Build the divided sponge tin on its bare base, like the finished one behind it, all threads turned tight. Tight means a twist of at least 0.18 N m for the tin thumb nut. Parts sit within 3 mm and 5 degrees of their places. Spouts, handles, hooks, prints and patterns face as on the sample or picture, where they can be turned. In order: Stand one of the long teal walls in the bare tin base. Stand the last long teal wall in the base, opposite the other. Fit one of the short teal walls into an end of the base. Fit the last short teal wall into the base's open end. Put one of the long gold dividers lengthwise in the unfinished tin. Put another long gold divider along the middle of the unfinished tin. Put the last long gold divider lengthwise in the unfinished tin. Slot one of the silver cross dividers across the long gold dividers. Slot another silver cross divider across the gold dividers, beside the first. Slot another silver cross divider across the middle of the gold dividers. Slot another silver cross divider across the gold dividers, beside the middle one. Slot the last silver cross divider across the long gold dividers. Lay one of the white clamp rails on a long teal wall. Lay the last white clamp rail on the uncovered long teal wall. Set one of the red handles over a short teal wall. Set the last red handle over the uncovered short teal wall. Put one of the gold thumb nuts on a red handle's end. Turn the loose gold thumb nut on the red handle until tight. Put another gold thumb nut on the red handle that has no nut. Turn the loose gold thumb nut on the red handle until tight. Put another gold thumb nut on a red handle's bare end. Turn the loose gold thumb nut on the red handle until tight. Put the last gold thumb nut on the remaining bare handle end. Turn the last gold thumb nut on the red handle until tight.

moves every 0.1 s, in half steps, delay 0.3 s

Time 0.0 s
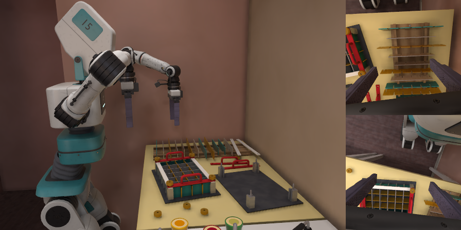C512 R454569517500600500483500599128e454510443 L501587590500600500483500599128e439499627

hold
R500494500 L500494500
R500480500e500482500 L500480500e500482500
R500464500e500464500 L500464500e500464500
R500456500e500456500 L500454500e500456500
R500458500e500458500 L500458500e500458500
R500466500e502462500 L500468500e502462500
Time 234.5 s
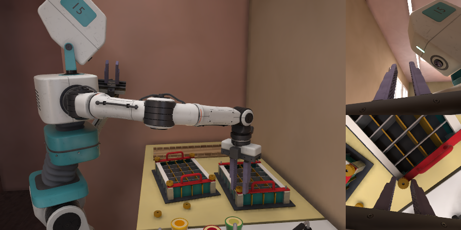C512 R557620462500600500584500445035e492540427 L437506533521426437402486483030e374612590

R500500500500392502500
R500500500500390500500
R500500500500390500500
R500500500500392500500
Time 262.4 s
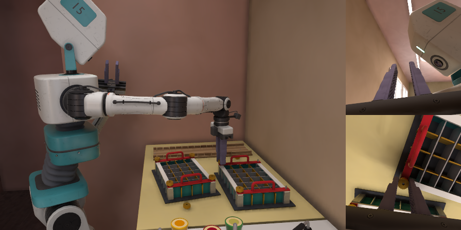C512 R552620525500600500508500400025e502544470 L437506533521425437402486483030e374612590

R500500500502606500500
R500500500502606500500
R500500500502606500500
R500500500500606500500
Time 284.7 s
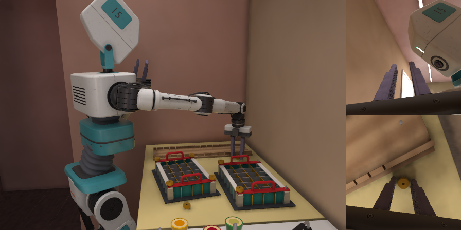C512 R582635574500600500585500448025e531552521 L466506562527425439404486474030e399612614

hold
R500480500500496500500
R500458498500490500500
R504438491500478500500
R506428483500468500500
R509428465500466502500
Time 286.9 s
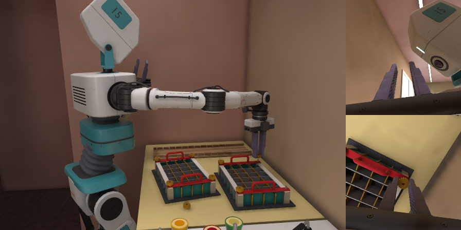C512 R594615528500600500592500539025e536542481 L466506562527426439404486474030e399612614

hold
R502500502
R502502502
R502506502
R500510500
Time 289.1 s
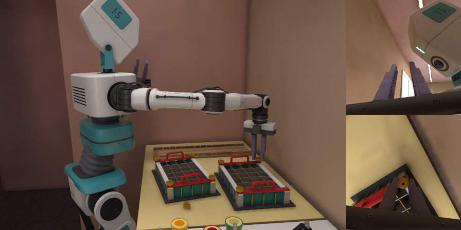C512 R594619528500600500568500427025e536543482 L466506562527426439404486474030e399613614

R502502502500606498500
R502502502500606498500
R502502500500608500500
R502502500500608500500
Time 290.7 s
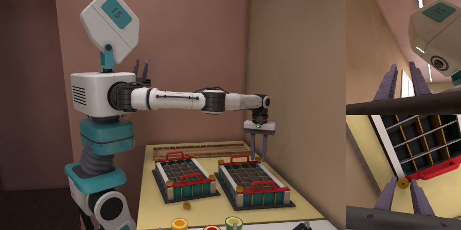C512 R594619529500600500408500538035e536543482 L466506562527426439404486474030e399612614

R500500500500396500500e500494500
R502500500500394500500
R502500500500394500500
R500500500500396500500
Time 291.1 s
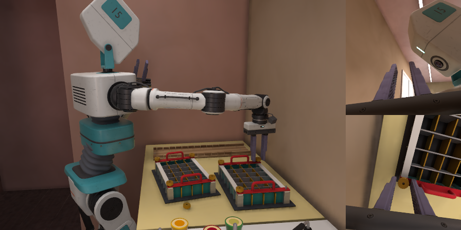C512 R594619528500600500406500465035e536542482 L466506562527426439404486474030e399612614

R500500500500396498500
R500500500500396498500
R500500500500396500500
R500500500500396502500
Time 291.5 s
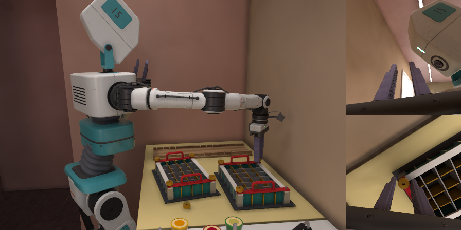C512 R595619529500600500459500409035e536543482 L466506562527426439404486474030e399612614

R500502500500394500500
R500500500500394500500
R500500500500396500500
R500500500500396500500
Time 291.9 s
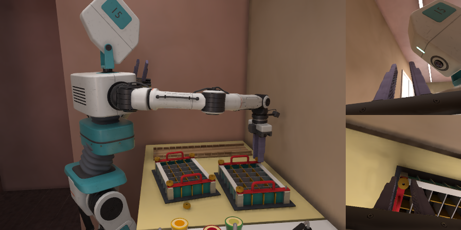C512 R595619529500600500536500407035e536543482 L466506562527426439404486474030e399612614

R500500500500396500500
R500500500500396500500
R500500500500394500500e498494498
R500500500500394500500
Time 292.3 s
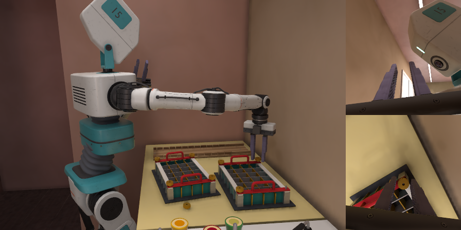C512 R594619529500600500592500460035e536543482 L466506562527425439404486474030e399612614

R500498500500396500500
R500500500500396500500
R500500500500396500500
R500500500500396500500
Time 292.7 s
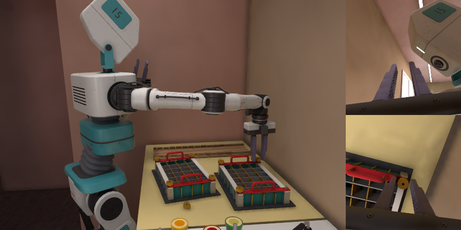C512 R595619529500600500593500538035e536543482 L466506562527425439404486474030e399612614

R500500500500396500500
R500500500500396500500
R500500500500394500500
R500500500498402500483
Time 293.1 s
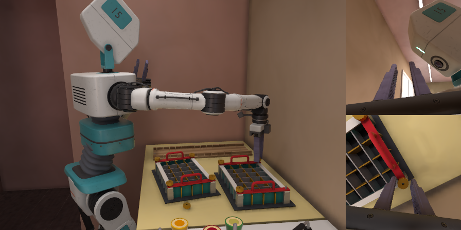C512 R594619529500600500539500592035e536543481 L466506562527425439404486474030e399612614

R500500500498436500500
R500500500500474500500
hold
R500500500500498500500
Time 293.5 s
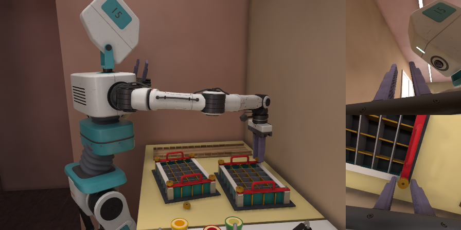C512 R595619529500600500467500595034e536544482 L466506562527426439404486474030e399612614

hold
R500500500500500500490
hold
hold
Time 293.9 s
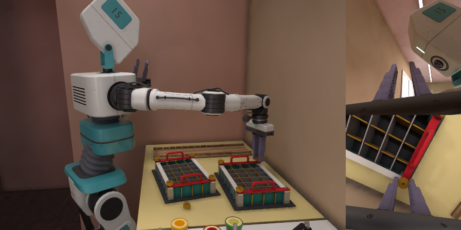C512 R595619529500600500461500592025e536544482 L466506562527426439404486474030e399612614

R500500500500544500504
R500502500500590500500
R500502500500606500500e502494502
R500500500502604500500
R500500500502604500500
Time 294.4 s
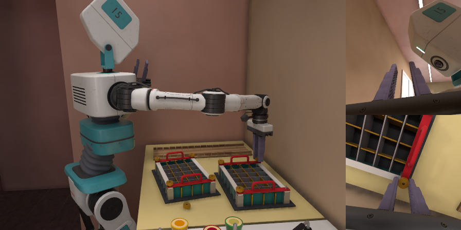C512 R595619528500600500493500600025e536544482 L466506562527425439404486474030e399612614

R500502502500606500500
R500500502500606500500
R500500502502606500500
R500500502502606500500
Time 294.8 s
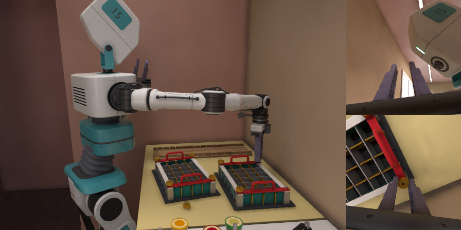C512 R595619528500600500566500575025e536543482 L466506562527426439404486474030e400613615

R500500502500606500500
R502502502500606500500
R502502502500606500500
R502502502500606500500
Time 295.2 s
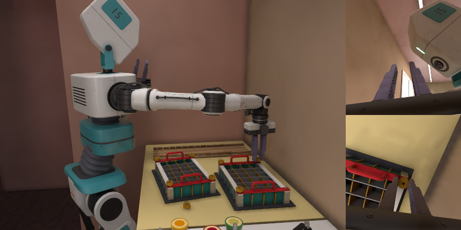C512 R594619528500600500600500505025e536543482 L466506562527426439404486474030e400613615

R502500502500606500500e498492500
R502500502500606498500 Le496498497
R502502502500606498500
R502500502500604500500
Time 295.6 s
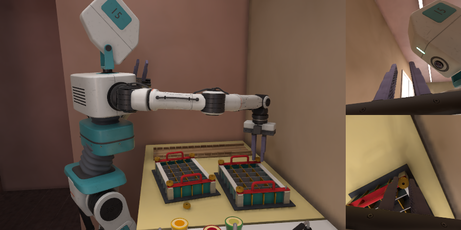C512 R594619528499600500573500432025e536543482 L466506562527426439404486474030e399612614

R502500500500604500500
R502500500500606500500
R502500500500606500500e502494502
R502502500500606500500
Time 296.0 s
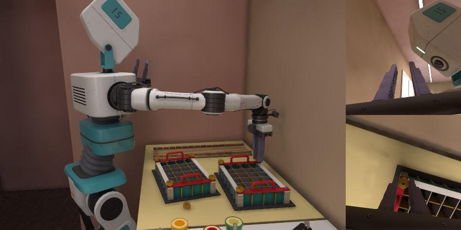C512 R594619528500600500503500400025e536543482 L466506562527425439404486474030e399613614

R502502500500606500500
R502500500500606500500
R502500500500606500500
R502500500500606500500
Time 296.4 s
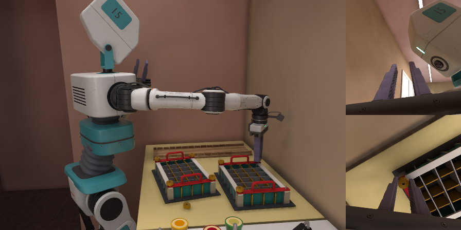C512 R594619529500600500423500436025e536543482 L466506562527425439404486474030e399613614

R502500500500606500500
R502500500500606500500
R500500500500598500510
R500500500500558500500
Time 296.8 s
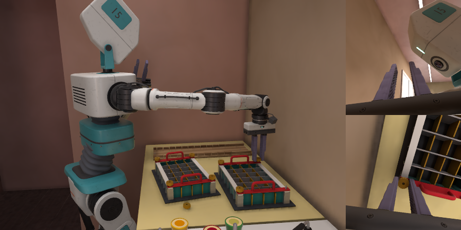C512 R594619529500600500400500500025e536543482 L466506562527426439404486474030e399613614

R500500500500510500500
R500500500500456500500
R500500500500414500500e502494502
R500502498500398500500
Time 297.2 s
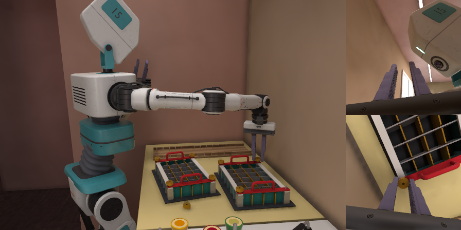C512 R594619529500600500410500543032e536543481 L466506562527426439404486474030e399613614

R500500498500396500500
R500500498498396500500
R500500500500394500500
R500500502500394500500
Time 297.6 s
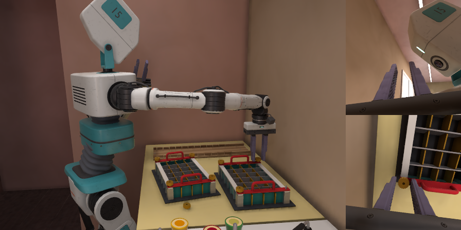C512 R594619529500600500403500474035e536542482 L466506562527426439404486474030e399612614

R500500500500396500500
R500500500500396500500
R500500500500396500500
R500500500500396498500
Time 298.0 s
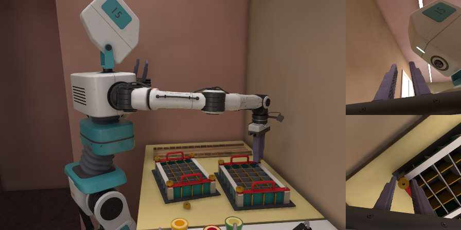C512 R594619529500600500451500413035e536543482 L466506562527425439404486474030e399612614

R500500500500394498500
R500500500500394500500
R500500500500396500500
R502500500500396500500
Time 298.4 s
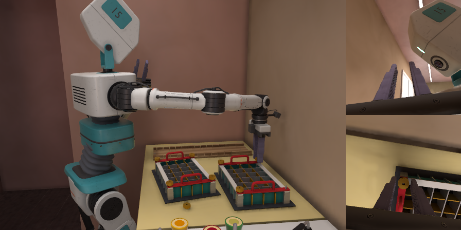C512 R594619529500600500527500404035e536543481 L466506562527425439404486474030e399612614

R502500500500396500500
R500500500500396500500e500494500
R498500500500396500500
R500500500500394500500
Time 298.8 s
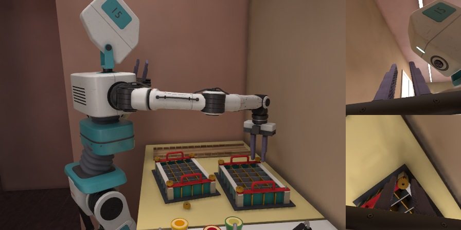C512 R595619529500600500587500451035e536544482 L466506562527426439404486474030e399612614

R500502500500394500500
R500500500500396500500
R500498500500396500500
R500500500500396500500
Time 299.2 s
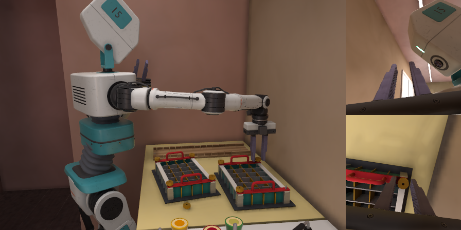C512 R595619529500600500596500528035e536543481 L466506562527426439404486474030e399612614

R500500500498396500500
R500500500498396500500
R500500500500394500500
R500502500500394500500
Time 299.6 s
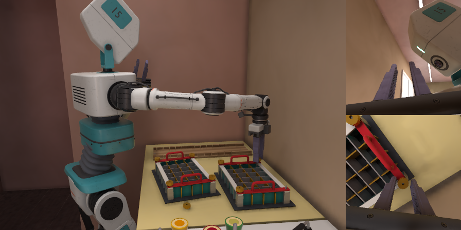C512 R595619529500600500548500588035e536543482 L466506562527426439404486474030e399612614

R500500500500402500485
R500500500500436500500
R500500500500474500500
hold
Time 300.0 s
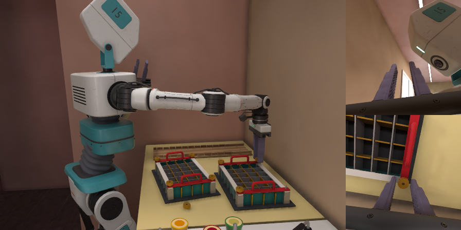C512 R595619529500600500473500596035e536544482 L466506562527426439404486474030e399612614

hold
R500500500500500500500
hold
R500500500500500500493
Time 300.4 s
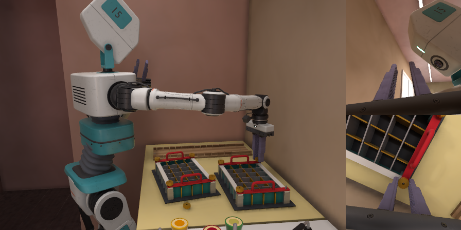C512 R595619529500600500461500592025e536544482 L466506562527425439404486474030e399612614

R500500500500500500504
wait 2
R500500500500544500500
R500500500500588500500e500494500
R500500500500604500500
R500500500500606500500
R500500500500606500500
R500500502500606500500
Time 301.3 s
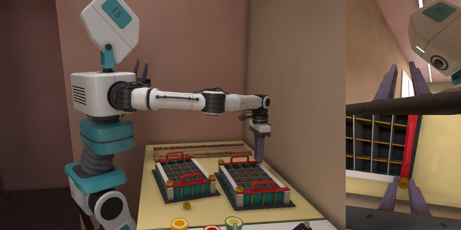C512 R595619528500600500512500599025e536543482 L466506562527426439404486474030e399612614

R500500502500606500500
R500500502500606500500
R500500502500606500500
R500500502502606500500
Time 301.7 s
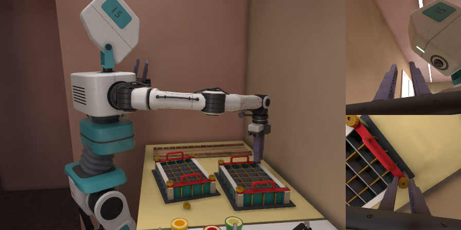C512 R594619528500600500580500560025e536543482 L466506562527426439404486474030e399612614

R500500502502606500500e500494498
R502500502500604500500
R502500502500604500500
R502500502502606500500
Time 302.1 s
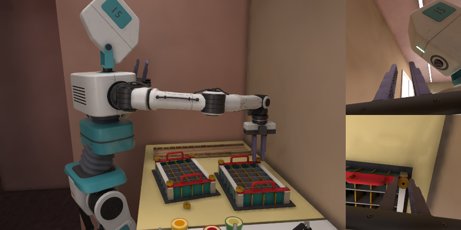C512 R594619528500600500599500484025e536543481 L466506562527425439404486474030e399612614

R502500502502606500500
R502500502500606500500
R502500502500606500500
R502500500500606498500
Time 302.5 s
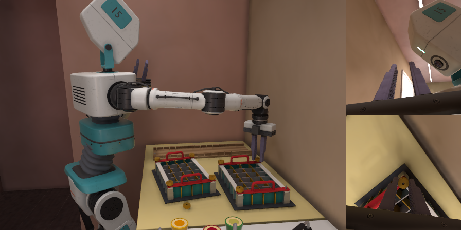C512 R594619528500600500558500419025e536543482 L466506562527425439404486474030e399612614

R502500500500606498500
R502500500500606500500e502494502
R502500500500606500500
R502500500500606500500
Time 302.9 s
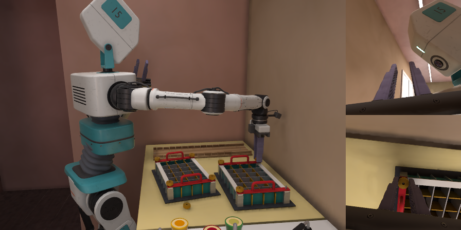C512 R594619529500600500482500402025e536543482 L466506562527426439404486474030e399612614

R502500500500606500500
R502500500500606500500
R502500500500606500500
R502500500500606500500
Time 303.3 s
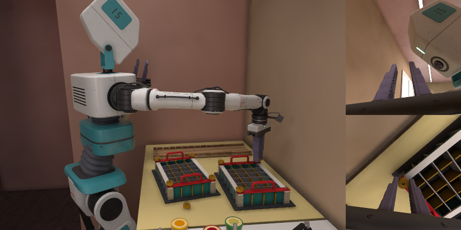C512 R594620529500600500417500444025e536543482 L466506562527426439404486474030e400613615

R502500500500606500500
R500500500500598500510
R500500500500558500500
R500500500500510500500
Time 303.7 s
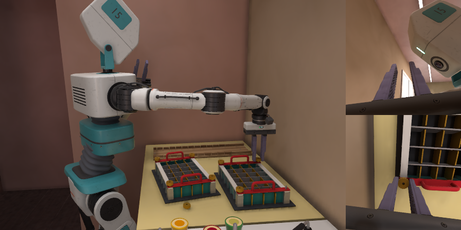C512 R594620529500600500402500520025e536543482 L466506562527426439404486474030e399613615

R500500498500456500500
R500500498500414500500
R500500498500398500500e500494500
R500500500500396500500
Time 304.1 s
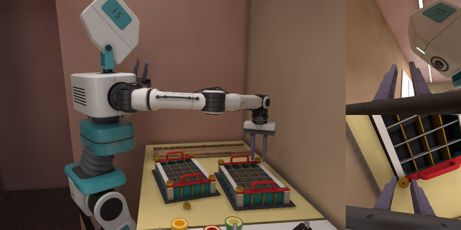C512 R595619529500600500405500531035e536543482 L466506562527425439404486474030e399613615

R500500500500396500500
R500502500500394500500
R500500500500394498500
R500500500500396498500
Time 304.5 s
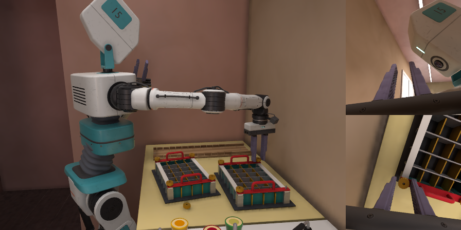C512 R595619529500600500410500456035e537542482 L466506562527425439404486474030e399613614

R500500500500396500500
R500500500500396500500
R500500500500396500500
R500500500500396500500
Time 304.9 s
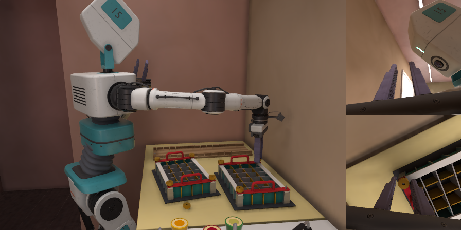C512 R595619529500600500469500405035e536543482 L466506562527425439404486474030e399613614

R500500500500394500500
R500500500500394500500
R500500500500396500500
R500500500500396500500
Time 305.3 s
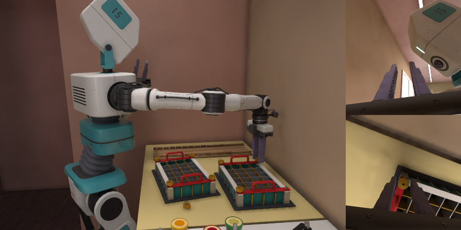C512 R595620529500600500546500411035e536543482 L466506562527425439404486474030e399613614

R500500500500396500500e500494500
R500500500500396500500
R500498502502394500500
R500500500500394500500
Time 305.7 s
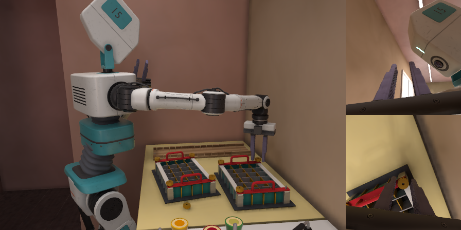C512 R594620528500600500595500470035e536543482 L466506562527426439404486474030e399613614

R500502498500396500500
R500502500500396500500
R500500500500396500500
R500498500500396500500
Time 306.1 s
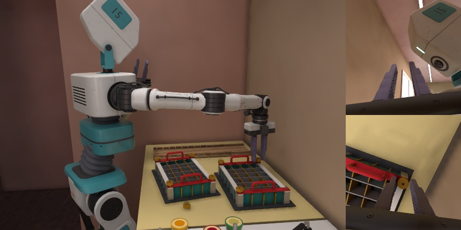C512 R595620529500600500589500547035e536543482 L466506562527425439404486474030e399613614

R500500500500396500500
R500500500500396500500
R500500500500394500500
R500500500500402500485
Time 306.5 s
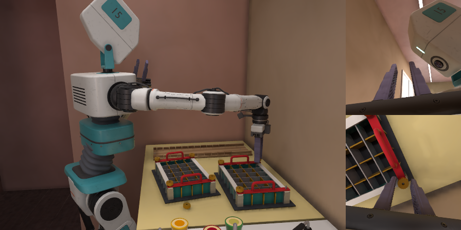C512 R594620529500600500530500596035e536544482 L466506562527426439404486474030e399613614

R500500500500436500500
R500500500500474500500
R500500500500494500500
hold
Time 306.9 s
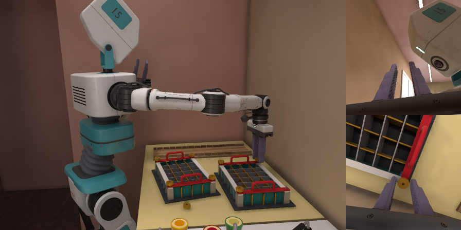C512 R594619529500600500464500593026e536544482 L466506562527426439404486474030e399613614

R500500500500500500492
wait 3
R500500500500544500500e500492500
R500500500500588500500
R500500500500604500500
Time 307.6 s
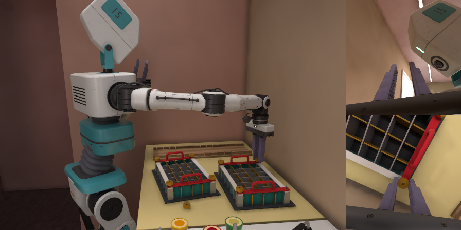C512 R594619529500600500462500592025e536544482 L466506562527426439404486474030e399613614

R500500500500606500500
R500500500500606500500
R500500500500606500500
R500500500500606500500
